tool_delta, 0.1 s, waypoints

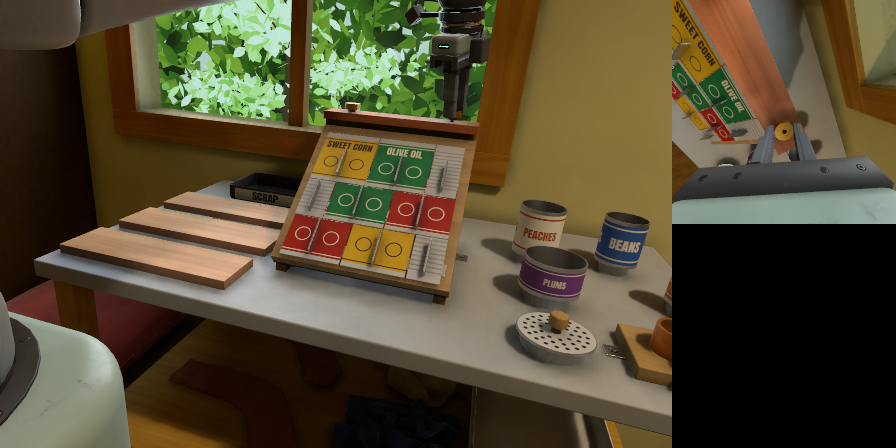R 207 70 801, 11 98 15, 59 -19 78, 26. Base. Camera 326, 2 34 94, 100 -6 0

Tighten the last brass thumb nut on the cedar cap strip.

R500501502500501599474 B501500500
